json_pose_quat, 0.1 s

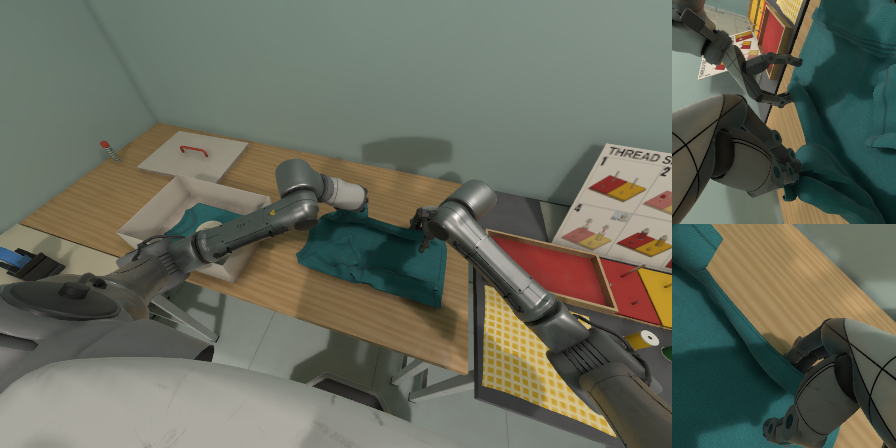R 596 -76 40, -28 3 -96, 91 33 -25, 47, tips 13 20 135, 25 82 136, 6 83 135, -11 83 132. L 602 129 120, 62 6 -78, -9 100 0, 0, tips 18 -47 134, 26 -55 136, 3 -54 135, -11 -51 131. Base. Head 18 52. Camera 127 24 654, 58 19 -79, 31 -95 0
{"right": {"position": [0.596, -0.076, 0.040], "rotation": [0.124, -0.574, -0.807, 0.069], "gripper": 0.047, "thumb": [0.013, 0.020, 0.135], "index": [0.025, 0.082, 0.136], "middle": [0.006, 0.083, 0.135], "ring": [-0.011, 0.083, 0.132]}, "left": {"position": [0.602, 0.129, 0.120], "rotation": [0.331, -0.043, 0.943, 0.014], "gripper": 0.000, "thumb": [0.018, -0.047, 0.134], "index": [0.026, -0.055, 0.136], "middle": [0.003, -0.054, 0.135], "ring": [-0.011, -0.051, 0.131]}, "base": [0.000, 0.000, 0.000], "head": [0.313, 0.906]}

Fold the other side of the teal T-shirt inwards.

{"right": {"position": [0.596, -0.090, 0.040], "rotation": [0.125, -0.573, -0.807, 0.070], "thumb": [0.013, 0.020, 0.134], "middle": [0.006, 0.082, 0.135]}, "left": {"position": [0.600, 0.128, 0.120], "rotation": [0.336, -0.046, 0.941, 0.017], "thumb": [0.024, -0.088, 0.110], "index": [0.018, -0.030, 0.123], "middle": [0.006, -0.042, 0.128], "ring": [-0.011, -0.052, 0.131]}}
